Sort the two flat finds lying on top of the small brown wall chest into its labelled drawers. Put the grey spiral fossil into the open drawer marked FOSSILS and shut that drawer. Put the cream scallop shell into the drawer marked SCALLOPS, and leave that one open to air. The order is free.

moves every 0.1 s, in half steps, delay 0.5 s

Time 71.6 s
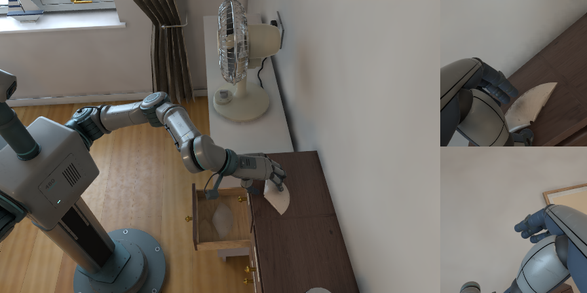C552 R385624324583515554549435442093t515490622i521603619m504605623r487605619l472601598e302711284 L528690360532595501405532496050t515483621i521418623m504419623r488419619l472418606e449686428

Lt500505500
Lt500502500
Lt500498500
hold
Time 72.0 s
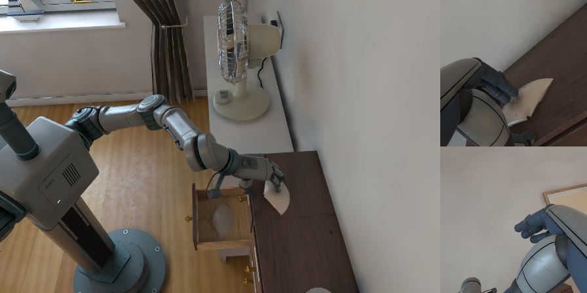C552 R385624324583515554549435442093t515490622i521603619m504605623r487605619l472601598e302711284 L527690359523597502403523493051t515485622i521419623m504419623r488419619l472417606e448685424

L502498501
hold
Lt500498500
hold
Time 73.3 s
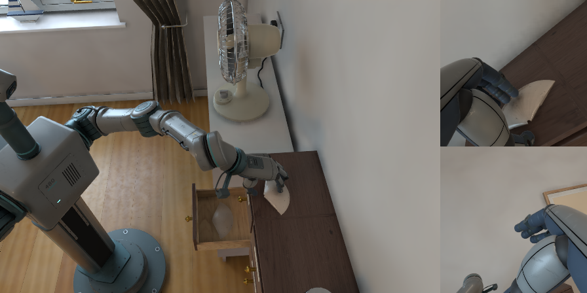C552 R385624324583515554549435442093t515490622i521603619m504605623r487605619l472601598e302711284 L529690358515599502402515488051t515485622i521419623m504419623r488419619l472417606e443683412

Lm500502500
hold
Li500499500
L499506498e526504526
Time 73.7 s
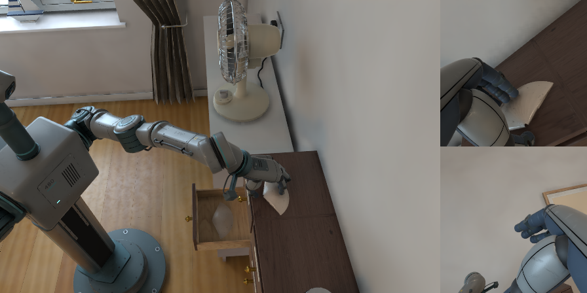C552 R384624324583515554549435442093t515490622i521603619m504605623r487605619l472601598e302711284 L529691358512599502402512484052t515486622i521419623m504417623r488419619l472417606e436682401

L494506498m500502500e542506556
L487506500501500498500e544506569
L477506501501500496500
L469508499502502488500i500499500
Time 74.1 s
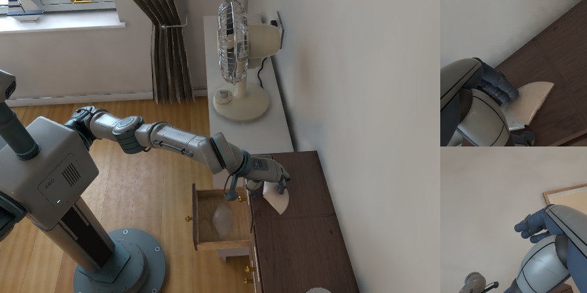C552 R384624324583515554549435442093t515490622i521603619m504605623r487605619l472601598e302711284 L530691358512599502402512484052t515486622i521420623m504418623r488419619l472417606e435683401

L467512499504502480500m501503499
L468514501504502472500
L473514500505502468500m501502500
L477514499506502466500
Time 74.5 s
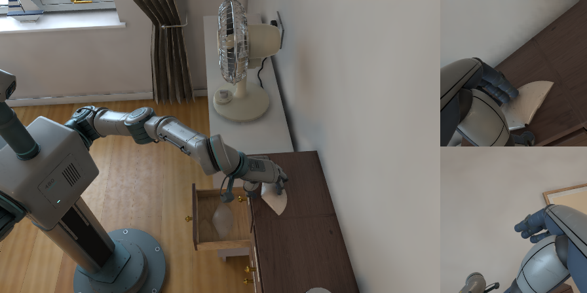C552 R385624324583515554549435442093t515490622i521603619m504605623r487605619l472601598e302711284 L527691358515599502402515484051t515485622i521419623m504418623r488419619l472417606e444683414

L479516500504502466500e511514539
L482516499504504466500m500502500e511516534
L485516500505504464500e508514528
L487516500505502464500i500501500e506512523
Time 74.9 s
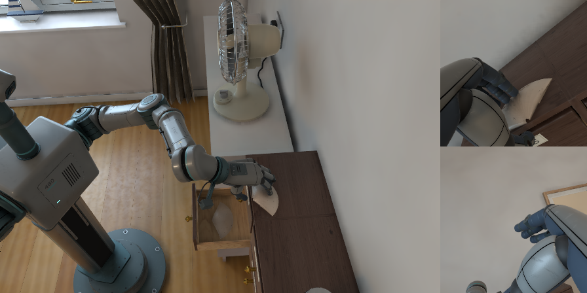C552 R385624324583515554549435442093t515490622i521603619m504605623r487605619l472601598e302711284 L521693358535594505407535486052t515486622i521418623m504419622r488419619l472417606e449685429

L489514501504502466500e506512516
L494512500503502468500i500502501m499502500
L494512500505502470500
L496510501502502478500
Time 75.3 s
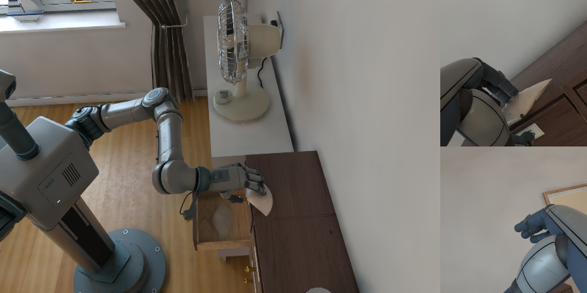C552 R385624324583515554549435442093t515490622i521603619m504605623r487605619l472601598e302711284 L517695358559580507420560490052t515486622i521418623m505419623r488419619l472417606e451688436

L498508499500500485500i500502500
hold
L502502501501500498500i500502499
L502502501i500503499
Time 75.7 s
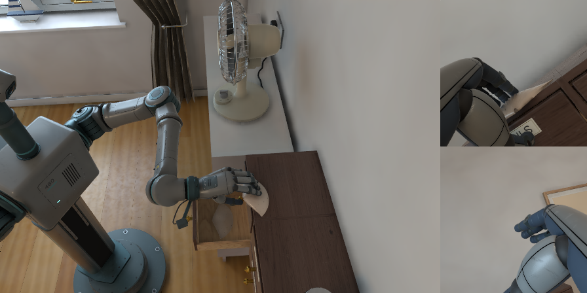C552 R385624324583515554549435442093t515490622i521603619m504605623r487605619l472601598e302711284 L516697358577563508438578494052t515486622i521418624m504419623r488419619l472417606e452690439

hold
Li499503499m501502499
Lt500497500i500503500m501502500r500505500l500504501
L502498499501500504500t500496500i500502500m500501500l500505501
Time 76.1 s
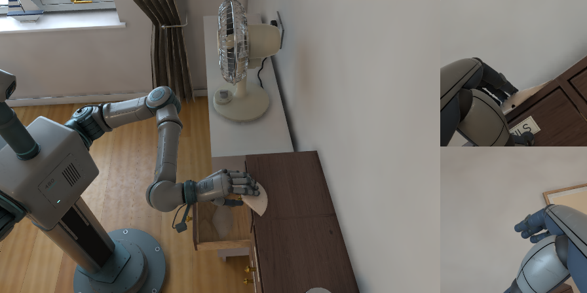C552 R385624324583515554549435442093t515490622i521603619m504605623r487605619l472601598e302711284 L516697358582557508443582494052t515486622i521418623m504419623r488419619l472417606e452691440

L502496499500498508500m500500501r500505500l500505501
L504494499499498510500m500499500r500505500l500504501
L504492499499498510500m500499500r500505500l500505501
L504492501500498508500t500498501r500505500l500505500
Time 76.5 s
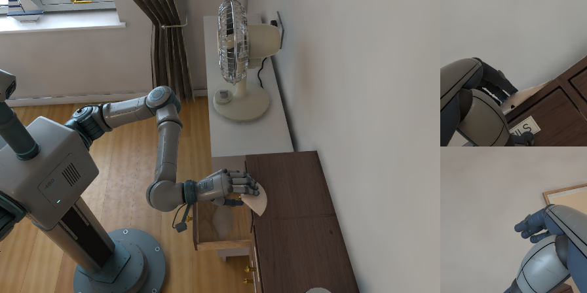C552 R385624324583515554549435442093t515490622i521603619m504605623r487605619l472601598e302711284 L516697358582557508443582494051t515485622i521419622m504419623r488420619l472418606e452691440

L504492501500498506500r500505500l500505500
L504492501499500504500t500496500r500505500l500505500
L504494501499500504500t500495500r500505500l500507500
L504496501t500495500r500505500
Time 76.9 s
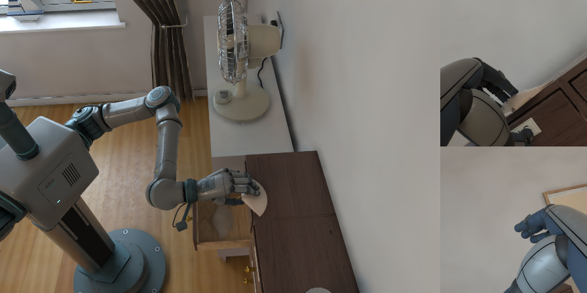C552 R385624324583515554549435442093t515490622i521603619m504605623r487605619l472601598e302711284 L516696357578562509438578493047t515482622i521420622m504419623r488427619l472425608e452690439

L502496501t500495500r500505500l500506500
L500494500t500495500r500505500l500504500
L500494500t500495500r500505500l500504500
L500496500t500495500r500505500l501503500
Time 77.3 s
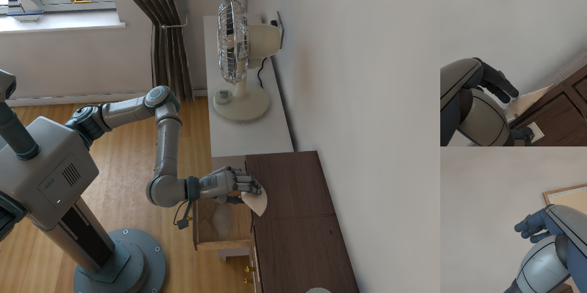C552 R385624324583515554549435442093t515490622i521603619m504605623r487605619l472601598e302711284 L517695358575566509435576492044t515478622i521420622m504418623r488433619l472432608e452689439

L502496501t500495500r500503500
L502496501t500498500r499500500
L500496500t500493497i500505500m500503499r500484500l500484500
Lt501488495i500509500m500504499
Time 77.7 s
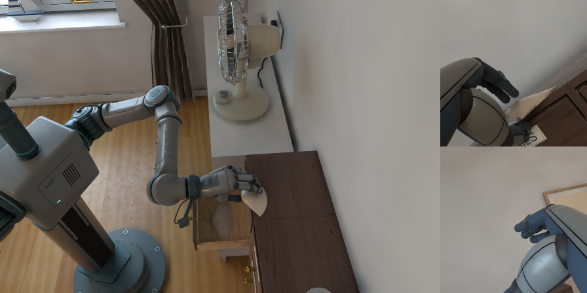C552 R385624324583515554549435442093t515490622i521603619m504605623r487605619l472601598e302711284 L517694358575566509435575492038t515472622i521420622m504418623r488439619l472438608e451688438

Lt501487495i500509500m500505499r500489500
Lt501489496i500507500m500504500r500498500l500497500
Lt501492497i500506499m500504500r500503499
Lt501492498i499509499m500504500r500504499l500502500
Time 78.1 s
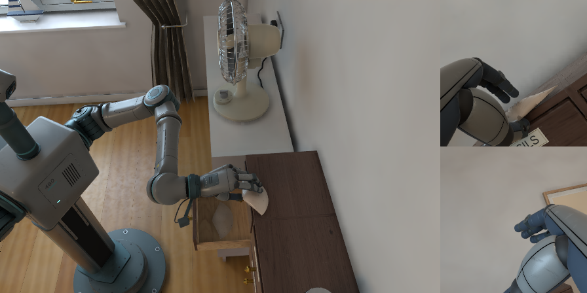C552 R385624324583515554549435442093t515490622i521603619m504605623r487605619l472601598e302711284 L517693358575566509435575492032t516467622i521421622m504419623r487437620l473436608e451688438

Li499510499
Lt501492497l500502500
L501504498t501491496i500511498m500503500r500501500l500502500
Lt501490495i500512497m500504499
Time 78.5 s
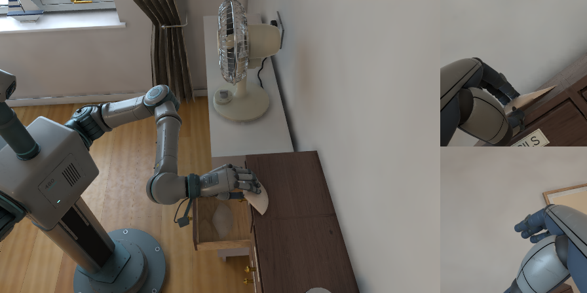C552 R385624324583515554549435442093t515490622i521603619m504605623r487605619l472601598e302711284 L517693358575566509435575492016t516457618i521427623m504425622r487427620l472425608e451688438

Lt501489495r500501500
Li500513498r500501500l500501500
Lr500501500
L500500500t502487494i499514498r500502500
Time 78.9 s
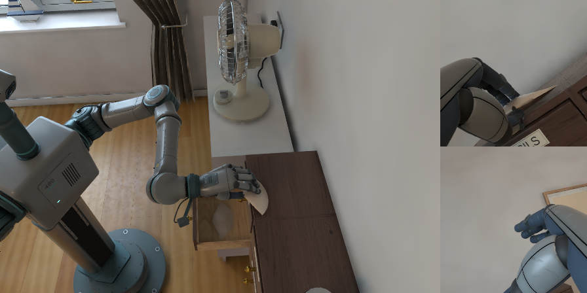C552 R385624324583515554549435442093t515490622i521603619m504605623r487605619l472601598e302711284 L517693358575565509435576492014t516457619i521427623m504427622r487430619l472427608e451688438

L502498501
L504494501r500502500
L504490499
L504488499
L504486499
L504488501
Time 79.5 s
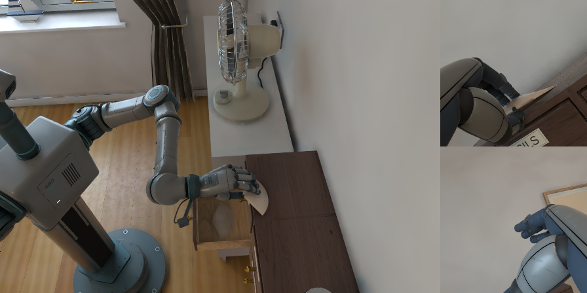C552 R385624324583515554549435442093t515490622i521603619m504605623r487605619l472601598e302711284 L517693358575565509435576492014t516456619i521428623m504428622r487432619l472429608e451688438

L504490501
hold
L500498500
hold
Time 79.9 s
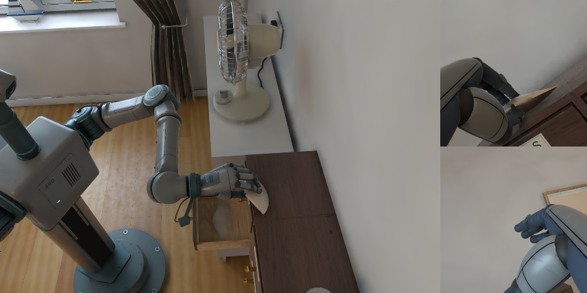C552 R385624324583515554549435442093t515490622i521603619m504605623r487605619l472601598e302711284 L518691358575566509435575492012t516455618i521428623m504428622r487433619l472429608e451687438

hold
L493490504e502506507
L483482508500502500500e500500513
L466478511500504500500e497492518
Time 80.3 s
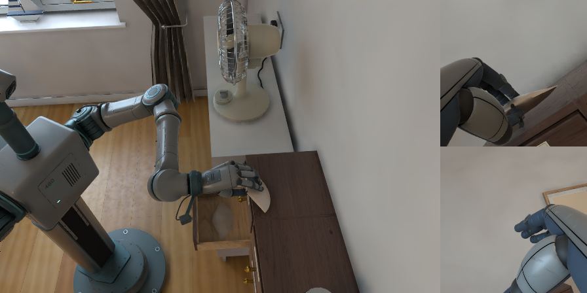C552 R385624324583515554549435442093t515490622i521603619m504605623r487605619l472601598e302711284 L519689358575566509435575492012t516455618i521428623m504428622r487433619l472429608e451686438

L447480511501504498500e496490522
L430492510e497494518
L423504506499502502500e498496514
L430520504500502506500e500500508
L444534504500502513500
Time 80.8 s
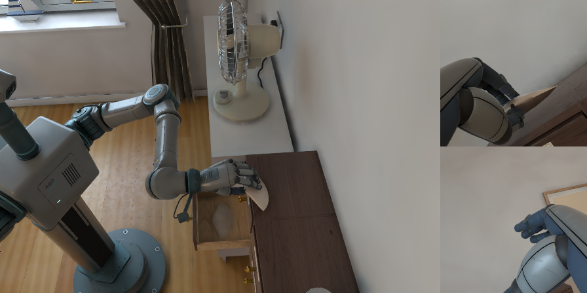C552 R385624324583515554549435442093t515490622i521603619m504605623r487605619l472601598e302711284 L516687359575566508435575493012t516455618i521428623m504428622r487433619l472429608e451686440

L468550503499500523500
L484562504499500533500
L497568503497502537500t501489495i500515497m500504499e508520507
L503572503497502537500e510526507
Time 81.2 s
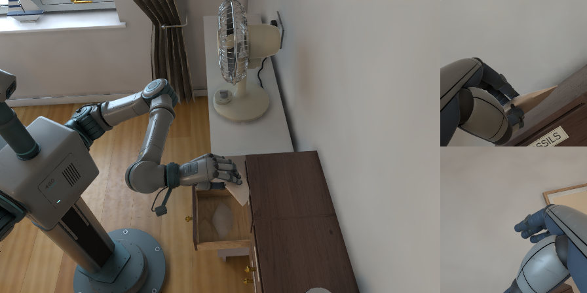C552 R385624324583515554549435442093t515490622i521603619m504605623r487605619l472601598e302711284 L501686361575566506435575494012t516455618i521428623m504428622r487433619l472429608e450685444

L505574504498500535500e508524507
L505570504499500531500e507520506
L508566502498502520500e508526509
L510566503499502510500e508528509
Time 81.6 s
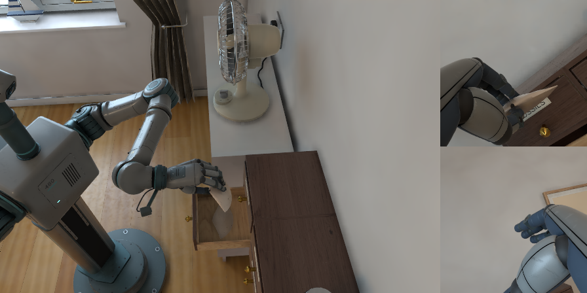C552 R385624324583515554549435442093t515490622i521603619m504605623r487605619l472601598e302711284 L494698361562578504422562495012t516455618i521428623m504428622r487433619l472429608e451688445

L512562503e507526506
L512554502501500498500e506524502
L508542500e504520499
L506530500
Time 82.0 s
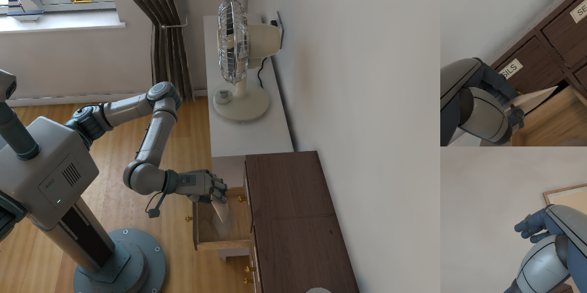C552 R385624324583515554549435442093t515490622i521603619m504605623r487605619l472601598e302711284 L494714362541591503409541494012t516455618i521428623m504429622r487433619l472429608e453693447

L502516501499500498500
L500504500
hold
hold
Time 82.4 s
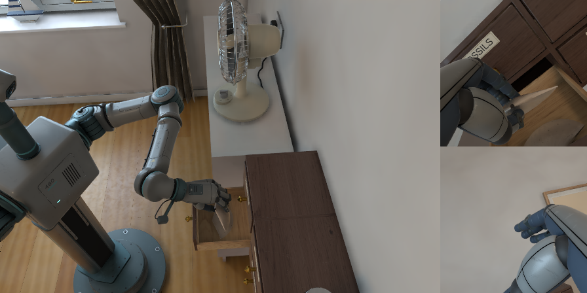C552 R385624324583515554549435442093t515490622i521603619m504605623r487605619l472601598e302711284 L496727362540592503408540495012t516455618i521428623m504429622r487433619l472429608e454698448

L504506501501500504500
L508512502500500506500
L513520504500500508500
L515524505498500512500
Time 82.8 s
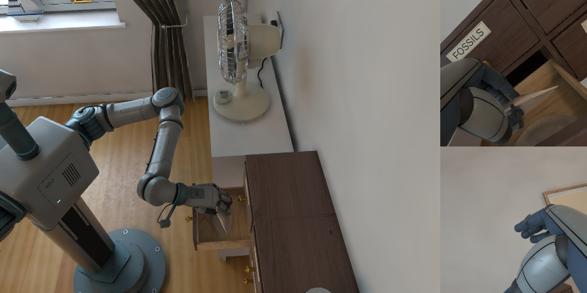C552 R385624324583515554549435442093t515490622i521603619m504605623r487605619l472601598e302711284 L497729363541591502409541494012t516455618i521428623m504429622r487433619l472429608e454699448

L515524505498500512500
L513518504499500510500
L510512503
L504506501499500502500
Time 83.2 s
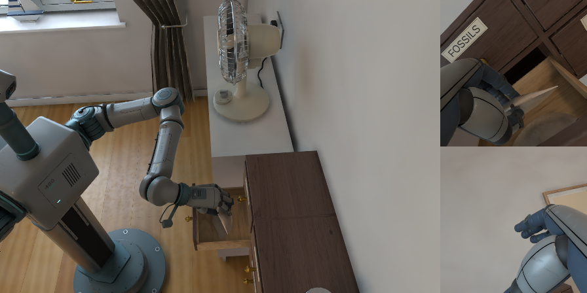C552 R385624324583515554549435442093t515490622i521603619m504605623r487605619l472601598e302711284 L498732363537593502407537495012t516455618i521428623m504429622r487433619l472429608e454700448

L502504501499500502500
hold
Lt501490496m501503500
hold
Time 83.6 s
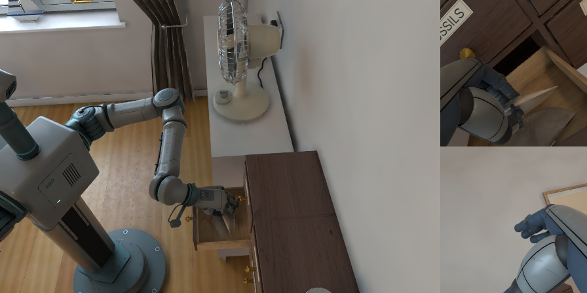C552 R385624324583515554549435442093t515490622i521603619m504605623r487605619l472601598e302711284 L501736364530595502405530494012t516455618i521428623m504429622r487433619l472429608e455701449

Lt501492497i499511498m500502500
L500496500t500497499i500503500m499501500
L500492500t500500499i500499500m499499499r500499500l500499500
L498490499t500503500i500497500m500497500r500496500l500496500
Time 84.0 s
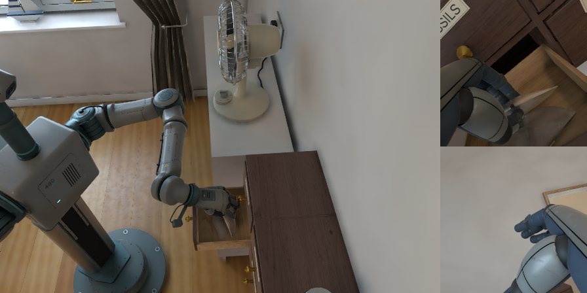C552 R385624324583515554549435442093t515490622i521603619m504605623r487605619l472601598e302711284 L501737364529596501405529494012t516455619i521428623m504429622r487433619l472429608e455702449

L496490499t500504500i500495500m500495500r500494500
L496490501t500517502m500495500l500497500
L496490501t499517502i500500499m500499500e501502498
L498494499501500502500t499513502i500504500m500504500
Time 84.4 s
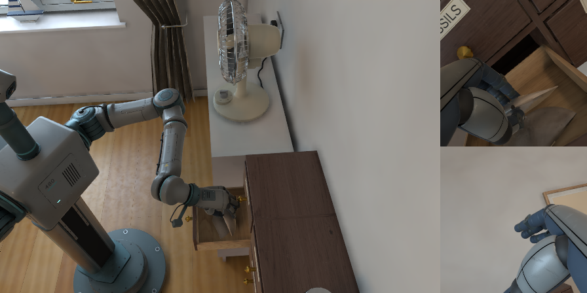C552 R385624324583515554549435442093t515490622i521603619m504605623r487605619l472601598e302711284 L501736364529596501405529494014t516457619i521427623m504428623r487433619l472429608e455701449

L500502500501500504500t499506501
L502508501500500506500t500503501
L500512500500500508500
L500514500499500510500t500501500
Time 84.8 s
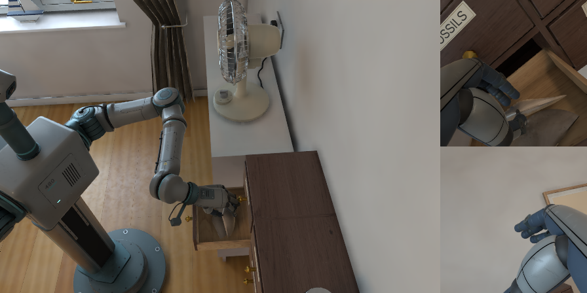C552 R385624324583515554549435442093t515490622i521603619m504605623r487605619l472601598e302711284 L501734364529596501405529494033t516471621i521423623m504423622r487427619l472424608e455701449

L502514501500500508500t500501500
L502510501500500508500
L502506499500500508500
L502502499
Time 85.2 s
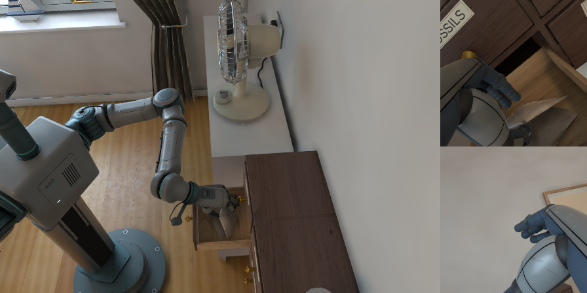C552 R385624324583515554549435442093t515490622i521603619m504605623r487605619l472601598e302711284 L500735364525597502403525494035t515477622i521427623m504427622r487427619l472424608e455701449

hold
hold
L498502501499500502500t500506500i500494500m500494501r500494500l500495499
L498504501498500506500
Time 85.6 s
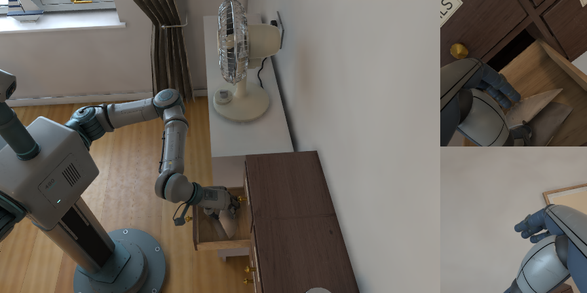C552 R385624324583515554549435442093t515490622i521603619m504605623r487605619l472601598e302711284 L501738364518598501402518494036t515478622i521427623m504427622r487427619l472424608e455702448

L496504501500500506500m500495500r500495500
L494504500500500506500
L494502498
L496500499499500504500
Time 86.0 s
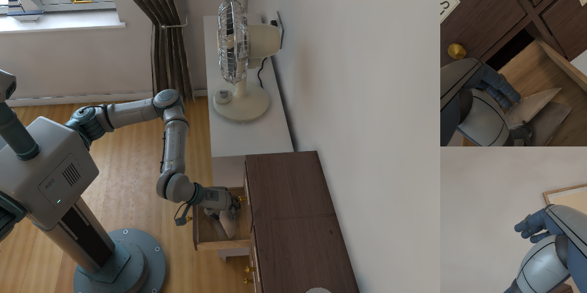C552 R385624324583515554549435442093t515490622i521603619m504605623r487605619l472601598e302711284 L500738364517598501402517494038t515479622i521426623m504426623r487425619l472423607e455702449

hold
hold
hold
L496490501501500498500
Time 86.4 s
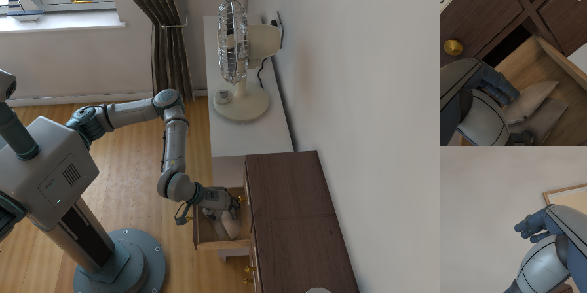C552 R385624324583515554549435442093t515490622i521603619m504605623r487605619l472601598e302711284 L499739364513599501401513494048t515484622i521421623m504421623r487421619l472419607e455702449

L494478500502500494500
L490462499501500490500e498490499
L486448498501500484500e497482497
L482432499501504477500e495478503
L480424498500506473500
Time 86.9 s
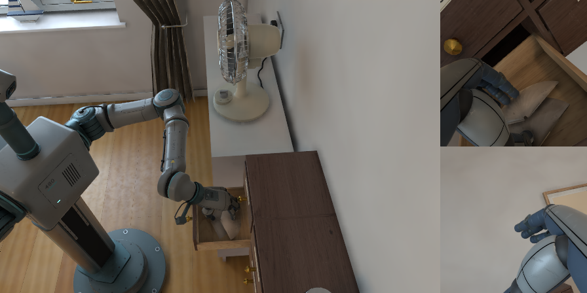C552 R385624324583515554549435442093t515490622i521603619m504605623r487605619l472601598e302711284 L499738364513599500401513494048t515484622i521421623m504421623r487421619l472419607e455701449

L480426496501510469500
L481428494501514469500
L480432490498520470500e495492517
L477434485495524474500e496500520
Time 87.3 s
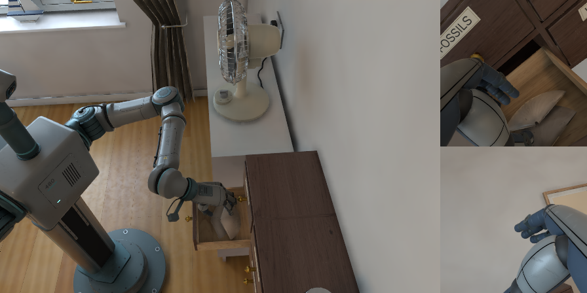C552 R385624324583515554549435442093t515490622i521603619m504605623r487605619l472601598e302711284 L496727363525597501403525495048t515484622i521421623m504421623r487421619l472419607e454697449

L478440483495526475500e498504522
L480440482494530477500
L480442482494530477500
L479442481492530477500
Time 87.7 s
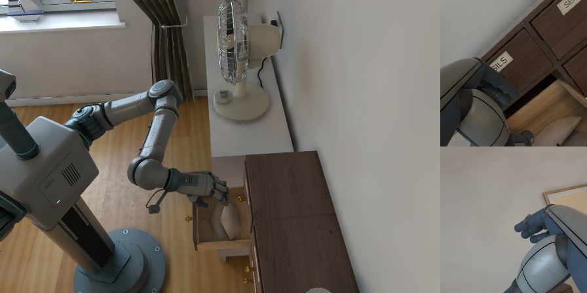C552 R385624324583515554549435442093t515490622i521603619m504605623r487605619l472601598e302711284 L493710362546589496412546505048t515484622i521421623m504421623r487421619l472419607e452693452

L479446481492530479500
L482452484494528479500
L489462488496520484500
L492472491497514489500
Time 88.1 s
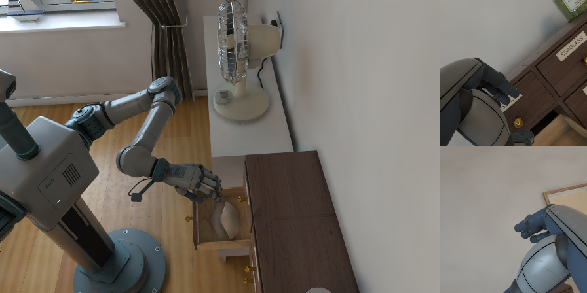C552 R385624324583515554549435442093t515490622i521603619m504605623r487605619l472601598e302711284 L489697357559579482424561521048t515484622i521421623m504421623r487421619l472419607e451693456

L495486494497508495500
hold
hold
hold
